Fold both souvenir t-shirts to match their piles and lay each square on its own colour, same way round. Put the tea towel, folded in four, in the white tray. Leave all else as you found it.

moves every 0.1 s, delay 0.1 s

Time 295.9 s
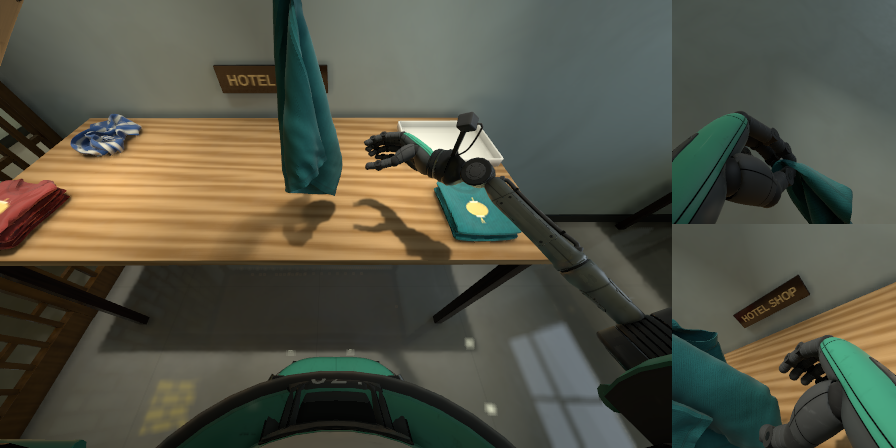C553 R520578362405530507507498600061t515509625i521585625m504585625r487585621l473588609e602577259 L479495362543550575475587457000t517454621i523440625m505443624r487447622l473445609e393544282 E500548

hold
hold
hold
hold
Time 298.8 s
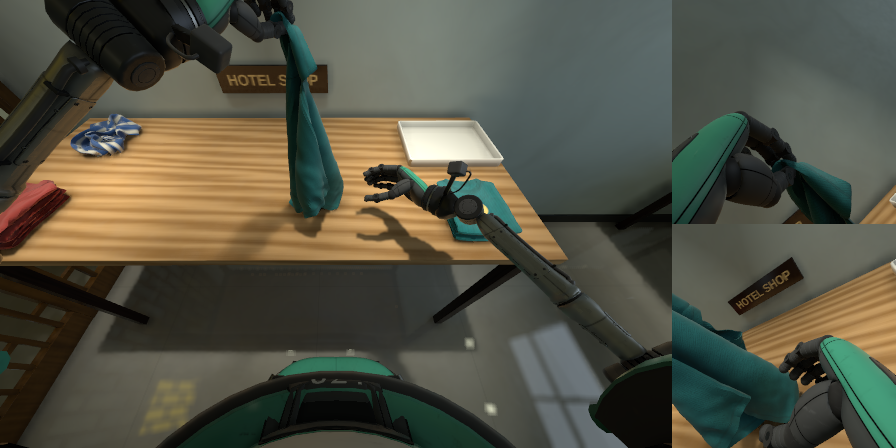C553 R520596352405531506506498600061t515509625i521585625m504585625r487585621l473588609e602583248 L479523360544558568469581451000t517454621i523440625m505444624r487447622l473445609e387553272 E500548

R500510492 L500504478499504500500
R500507493 L500503479499503500500
R500505495 L500501483
R500503496 L500500488500502500500
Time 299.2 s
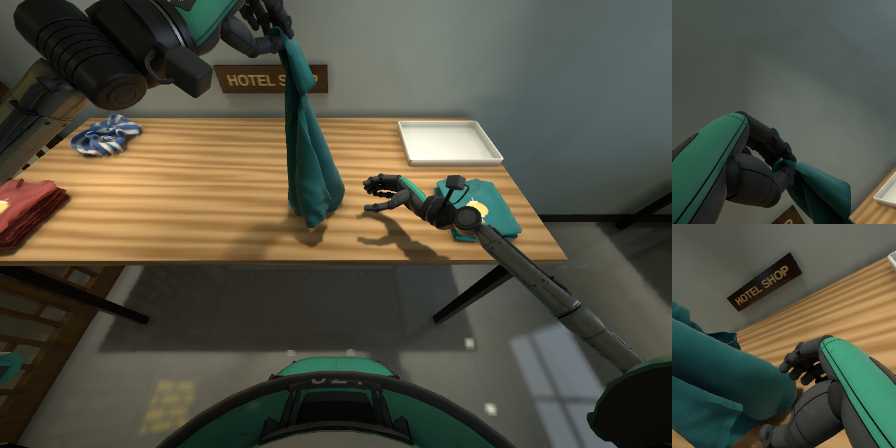C553 R520600349405531506506498600061t515509625i521585625m504585625r487585621l473588609e602584246 L479524351546559566467581451000t517454621i523440625m505444624r487447622l473445609e383551266 E500548

Re503498500 L500500493
Le497495498
R500500500
hold
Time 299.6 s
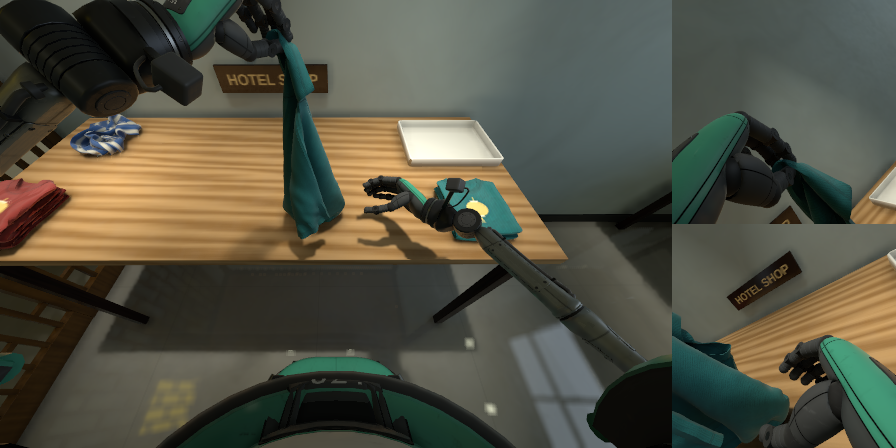C553 R520600348405531506506498600061t515509625i521585625m504585625r487585621l473588609e603583245 L479524349547559566466581452000t517454621i523440625m505444624r487447622l473445609e382550265 E500548

hold
hold
hold
hold
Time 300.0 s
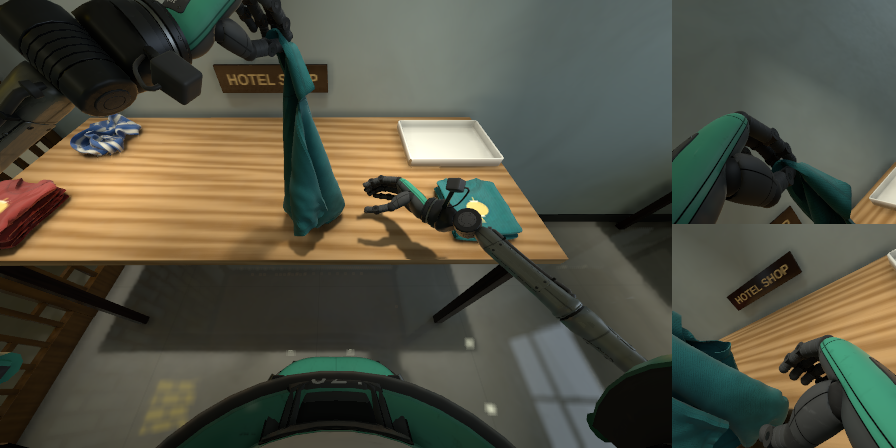C553 R520600348405531506506498600061t515509625i521585625m504585625r487585621l473588609e603583245 L479524349547559566466581452000t517454621i523440625m505444624r487447622l473445609e382550265 E500548

hold
hold
hold
hold
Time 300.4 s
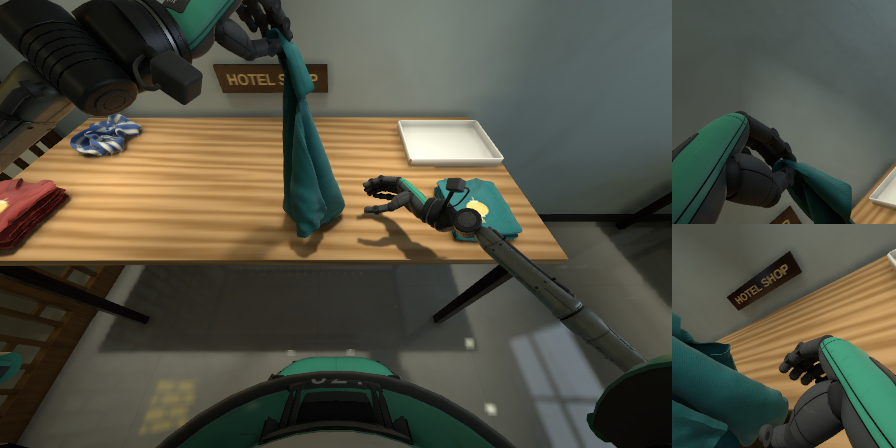C553 R520600348405531506506498600061t515509625i521585625m504585625r487585621l473588609e602583245 L479524349547559566466581452000t517454621i523440625m505444624r487447622l473445609e382550265 E500548

hold
hold
hold
hold
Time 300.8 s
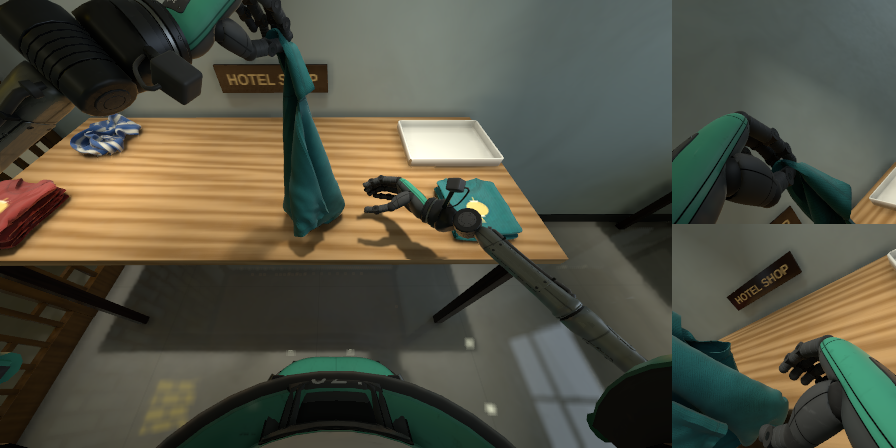C553 R520600348405531506506498600061t515509625i521585625m504585625r487585621l473588609e602583245 L479524349547559566466581452000t517454621i523440625m505444624r487447622l473445609e382550265 E500548

hold
hold
hold
hold
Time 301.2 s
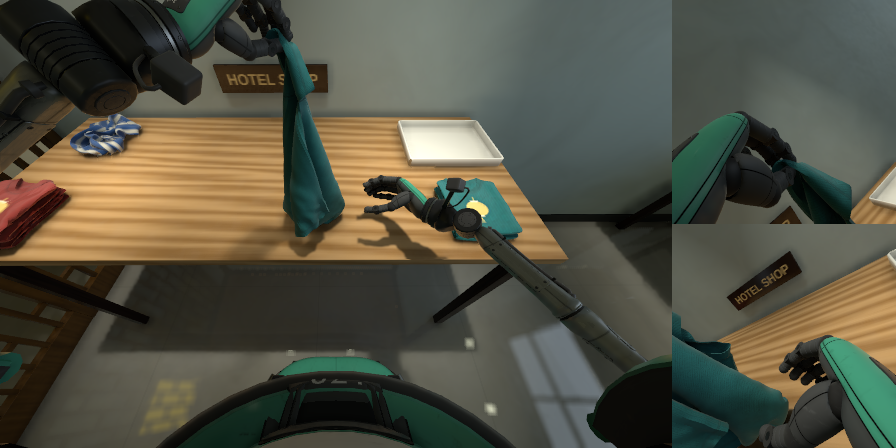C553 R520600348405531506506498600061t515509625i521585625m504585625r487585621l473588609e602583245 L479524349547559566466581452000t517454621i523440625m505444624r487447622l473445609e382550265 E500548

hold
hold
R496499498500497500500t500504500i500496500m500496500r500496500l500497500
R491498497500493500500t500505500i500495500m500495500r500495500l500496500
R486497495500489500500i500495500m500495500r500495500
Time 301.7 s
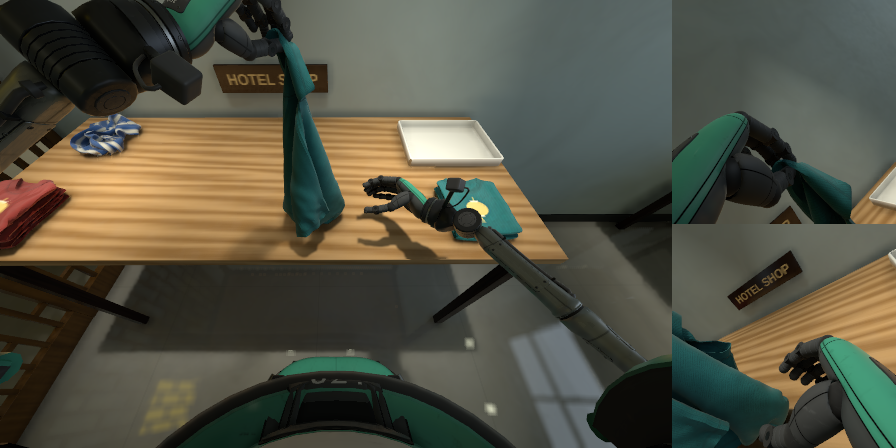C553 R519600348405531503503498600057t515510625i521583625m504583625r487583621l473586610e601584246 L479524349547559566466581452000t517454621i523440625m505444624r487447622l473445609e382550265 E500548

R483497493500488501500t500504500i500496500m500496500r500496500l500497500
R481497492500488501500t500501500i500499500m501500500l500496500
R480497492500490500500t501508499i500495499m500498499
R479497493500493500500t500501500i500499500m500499500l500500499
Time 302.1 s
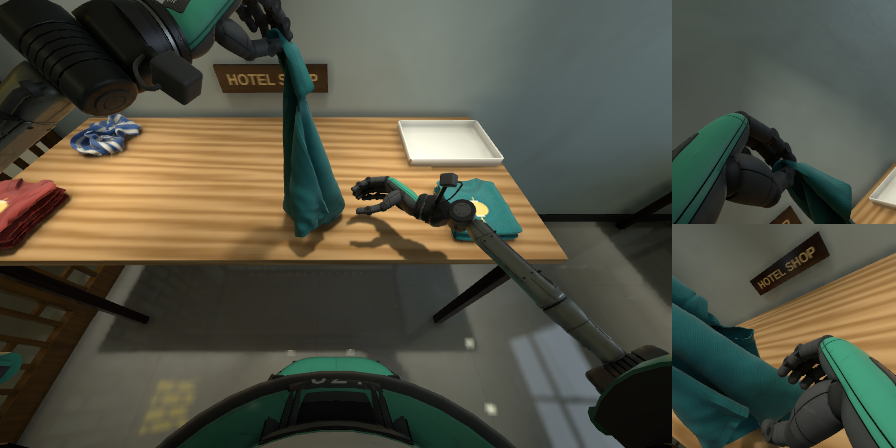C553 R512599344406530487486498599049t515514625i521579625m504579625r487579621l473581610e597586251 L479524349547559566466581452000t517454621i523440625m505444624r487447622l473445609e382550265 E500548

R479499493500496500500t500506499i500496500m500497500l500499500
R480500493500497500500t500498500i500501500m500499500
R480500492i500501500l500499500
R479499493500499500500
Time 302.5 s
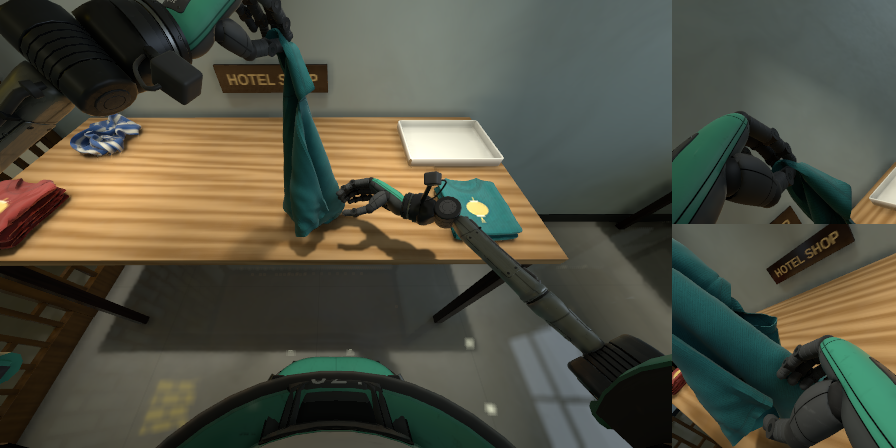C553 R503598341407530481480498598043t515518624i521576625m504577625r487578621l473580609e594587253 L479524349547559566466581452000t517454621i523440625m505444624r487447622l473445609e382550265 E500548

R478499493500499500500
R479499494500499500500
R480500494
R484499495
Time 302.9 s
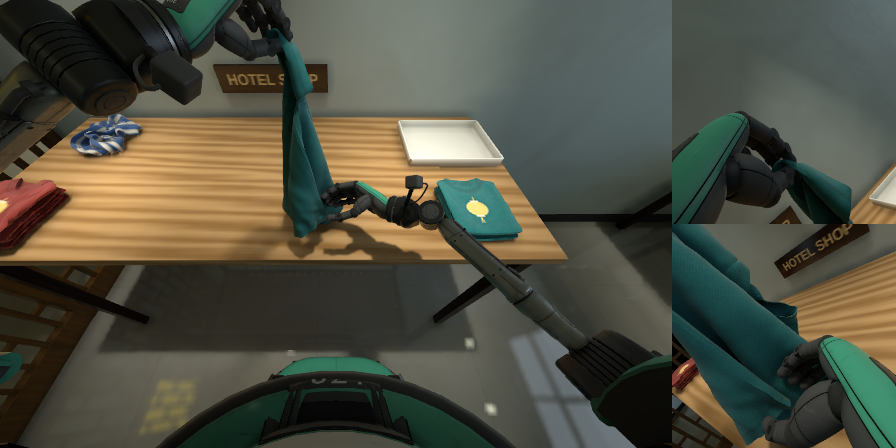C553 R494598338407530480478498598046t515516624i521577625m504577625r487578621l473580609e592588255 L479524349547559566466581452000t517454621i523440625m505444624r487447622l473445609e382550265 E500548

R488499496
R494500498
R498500500
hold
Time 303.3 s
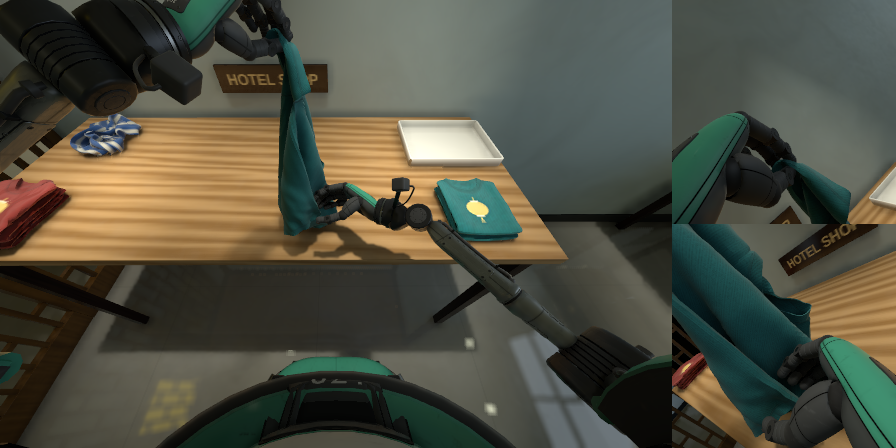C553 R490598337407530480478498598046t515516624i521577625m504577625r487578621l473580609e590589255 L479524349547559566466581452000t517454621i523440625m505444624r487447622l473445609e382550265 E500548

hold
hold
hold
hold
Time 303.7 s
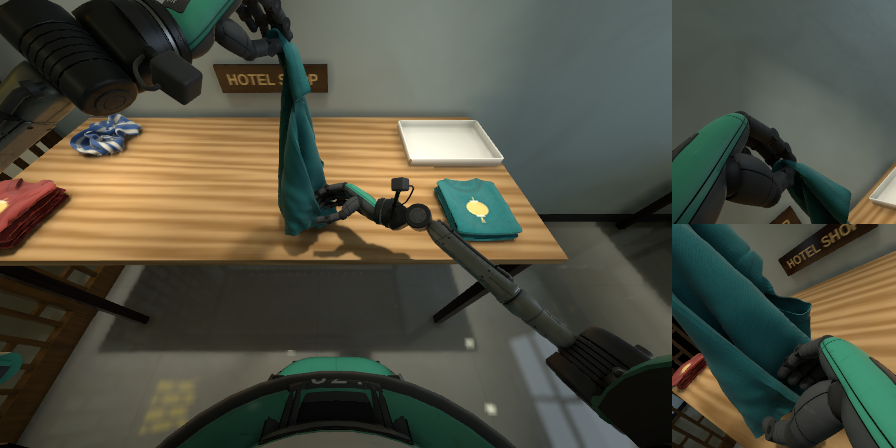C553 R490598337407530480478498598046t515516624i521577625m504577625r487578621l473580609e590589255 L479524349547559566466581452000t517454621i523440625m505444624r487447622l473445609e382550265 E500548

hold
hold
hold
hold
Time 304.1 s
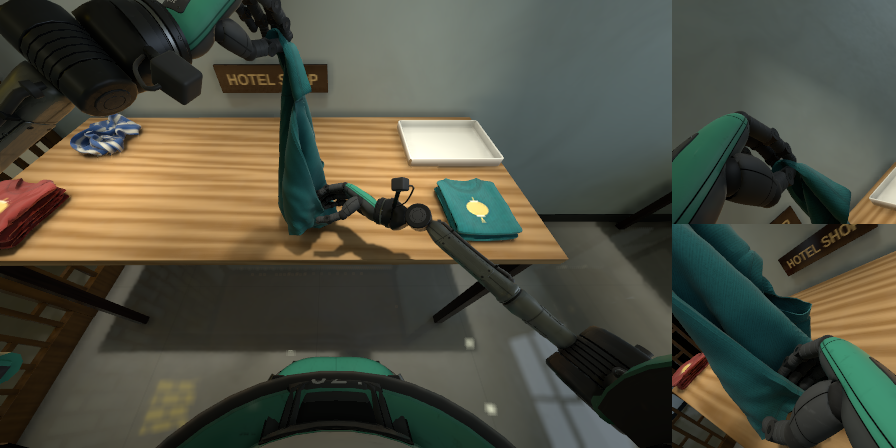C553 R490598337407530480478498598046t515516624i521577625m504577625r487578621l473580609e590589255 L479524349547559566466581452000t517454621i523440625m505444624r487447622l473445609e382550265 E500548

hold
hold
hold
hold
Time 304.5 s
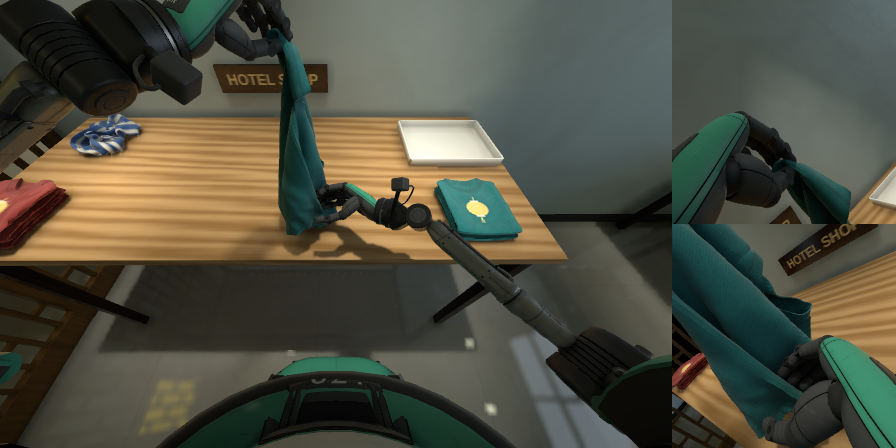C553 R490598337407530480478498598046t515516624i521577625m504577625r487578621l473580609e590589255 L479524349547559566466581452000t517454621i523440625m505444624r487447622l473445609e382550265 E500548

hold
hold
hold
hold
hold
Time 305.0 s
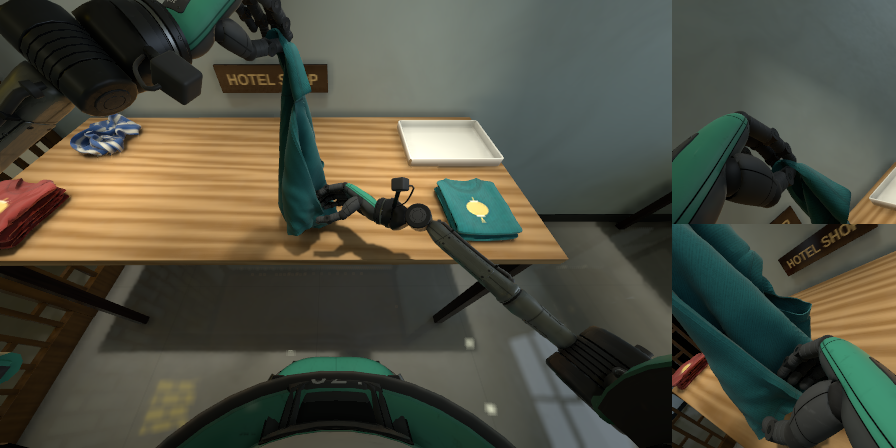C553 R490598337407530480478498598046t515516624i521577625m504577625r487578621l473580609e590589255 L479524349547559566466581452000t517454621i523440625m505444624r487447622l473445609e382550265 E500548

hold
hold
R498500498500499500500r500499500
R496500497500498500500r500497500l500498500
R493500496500497500500t500506500i500497500m500499500r500494500l500494500
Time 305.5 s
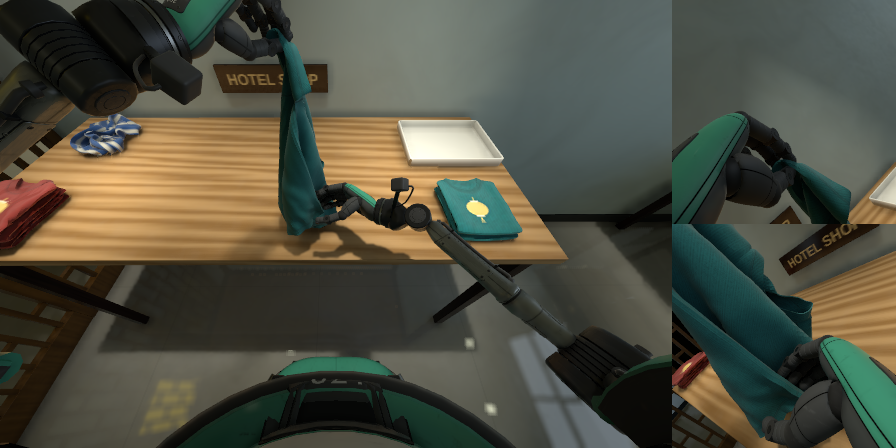C553 R489598336407530479477498597046t515516624i521577625m504577625r487577621l473579609e590589255 L479524349547559566466581452000t517454621i523440625m505444624r487447622l473445609e382550265 E500548

R491500495500497500500t500502500i500498500r500498500l500498500
R491501494500497499500t500506500i500497500r500496500l500496500
R491501494500497499500t501512498i500493499m500496500r500497500l500497500
R493501495t500501500i500499500m500500501r500499500l500499500
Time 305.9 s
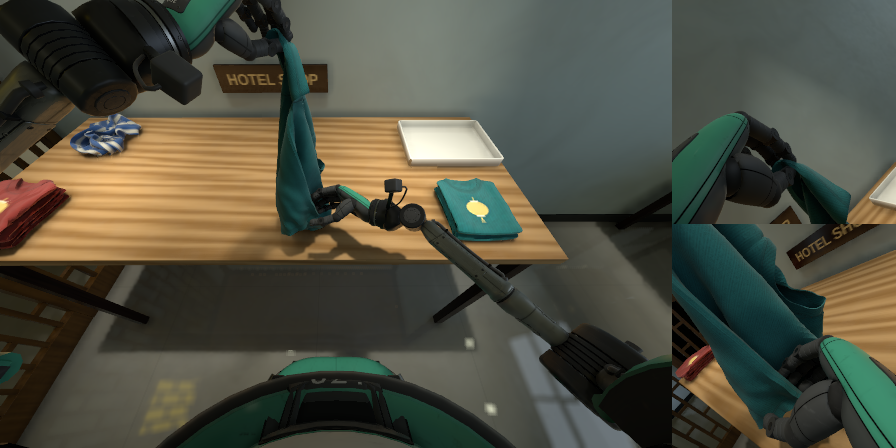C553 R485599334408531475473498596036t516523624i521573625m504575625r487572621l473574609e588589257 L479524349547559566466581452000t517454621i523440625m505444624r487447622l473445609e382550265 E500548

R495501497500498500500t499496500m500499500r500503500l500503500
hold
hold
hold
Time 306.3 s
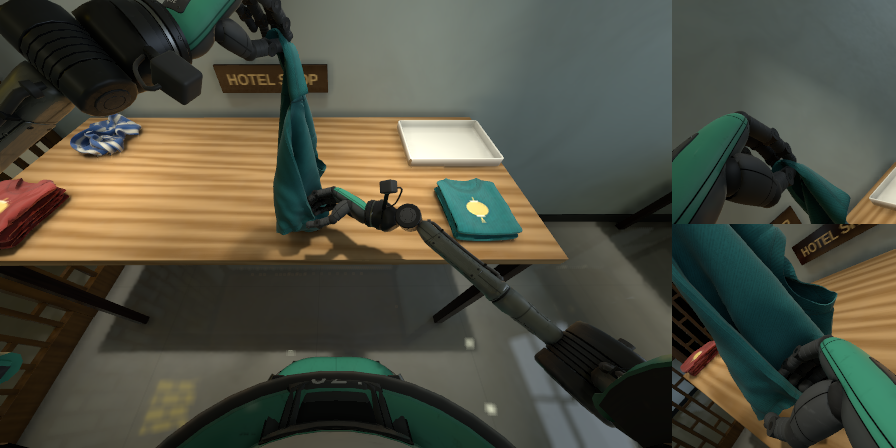C553 R484599333409531473471498596039t515520624i521574625m504574625r487575621l472577609e588589257 L479524349547559566466581452000t517454621i523440625m505444624r487447622l473445609e382550265 E500548

Rt500501500r500495500l500496500
Rt501509499i500496499m500498500r500494500l500494500
Rt500502500i500498500r500499500l500498500
Rt501506500i500497500r500498500l500497500
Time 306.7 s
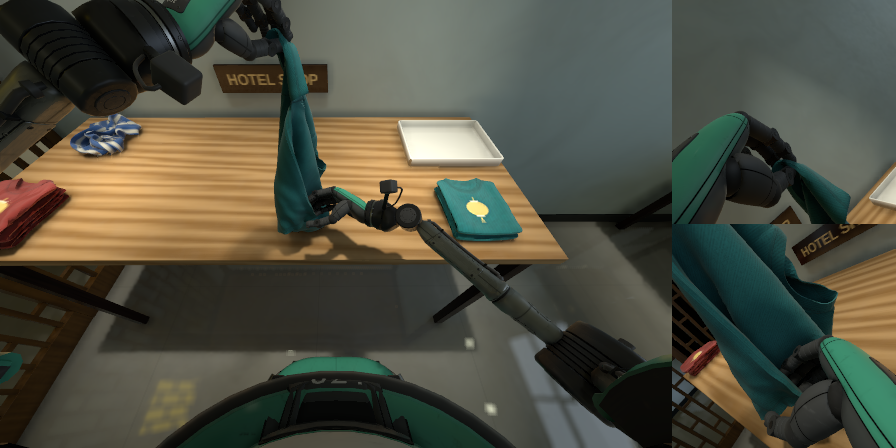C553 R484599333409531473471498596032t515525623i521571625m504573625r487571621l472572609e588589257 L479524349547559566466581452000t517454621i523440625m505444624r487447622l473445609e382550265 E500548

Rt501515497i500492499m500496499r500497500l500497500
Rt500501500i500499500m500500501r500498500l500499500
Rt500506499i500496500m500497500r500496500l500497500
Rt499493502i500503501m500501501r501500500l500501500
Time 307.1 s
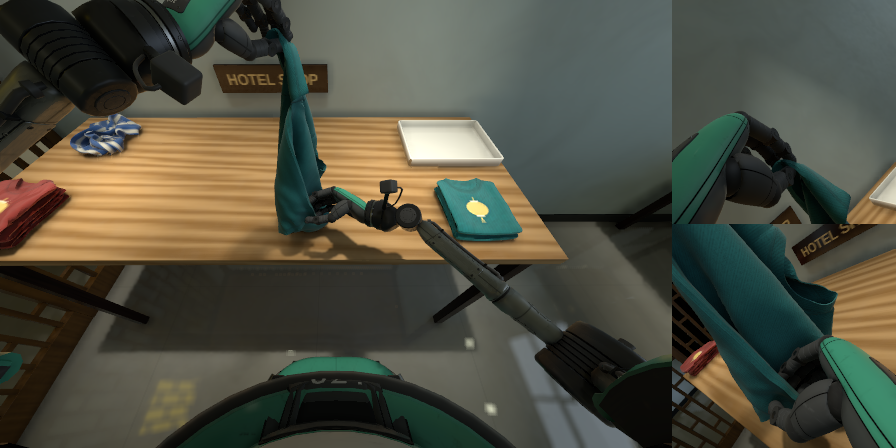C553 R484599333409531473471498596024t516531623i521568625m504571625r487568621l472570609e588589257 L479524349547559566466581452000t517454621i523440625m505444624r487447622l473445609e382550265 E500548

Rt500504500i500498500m500499500r500497500l500497500
Rt499497501i500499500m500498500r500499500l500499500
Rt500502500m500499500r500497500l500496500
Rt501512497i500493499m500496499r500497500
Rt500500501i500497500m500496500
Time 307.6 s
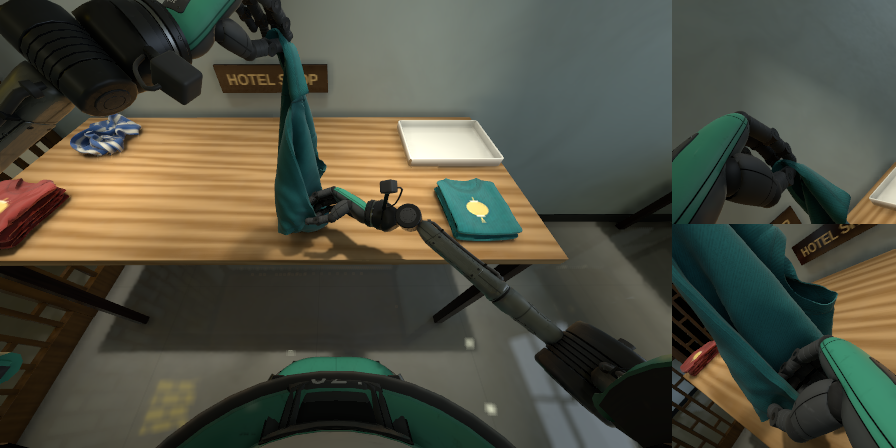C553 R484599333409531473471498596018t515533623i521565625m504569625r487565621l472567609e588589257 L479524349547559566466581452000t517454621i523440625m505444624r487447622l473445609e382550265 E500548

Rm500496500
Rm500496501
Rt500505499i500498500m500499500r500497500l500496500
Rt500502500i500499501m500498500r500498500l500498500
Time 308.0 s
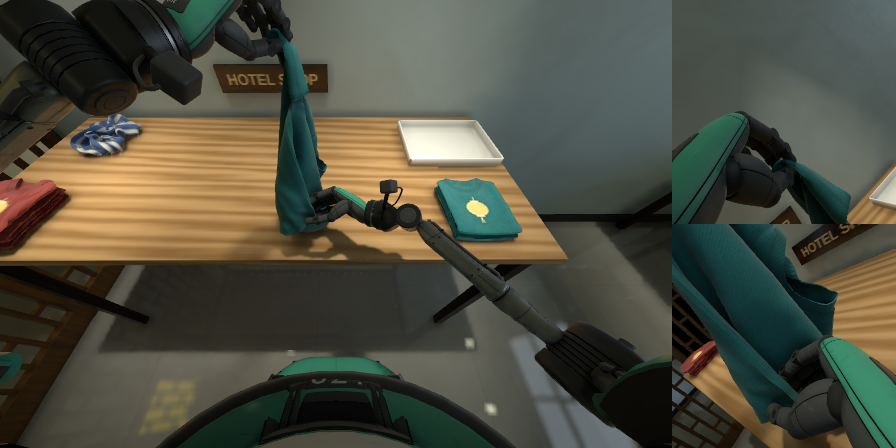C553 R484599333409531473471498596016t515532624i521563625m504564625r487563621l472565609e588589257 L479524349547559566466581452000t517454621i523440625m505444624r487447622l473445609e382550265 E500548

Rt500504499i500499500r500496500l500495500
Rt501513496i499494498m500495499r500496500
Rt500499500i500499500m500499500r500499500l501499500
Rt500504498i500496499m500499499r500498500l501498500
